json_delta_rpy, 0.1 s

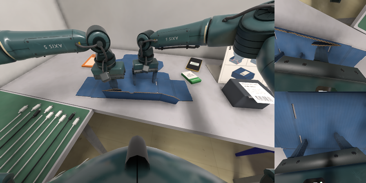R 534 -36 15, 1 0 -100, -17 98 0, 90. L 441 96 53, 5 -8 -100, 6 99 -8, 0. Base. Head 0 45. Camera 108 0 366, 71 0 -71, 0 -100 0

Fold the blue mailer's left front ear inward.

{}
